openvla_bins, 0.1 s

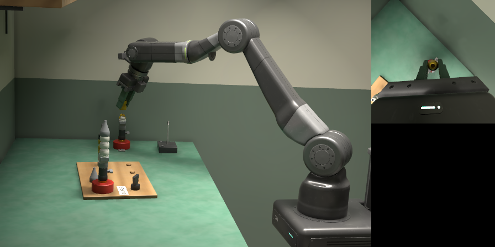R -220 -69 2171, -42 80 43, 55 -15 82, 24. Camera 1444, 5 -98 -21

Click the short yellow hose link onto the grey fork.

128 131 129 128 128 128 0
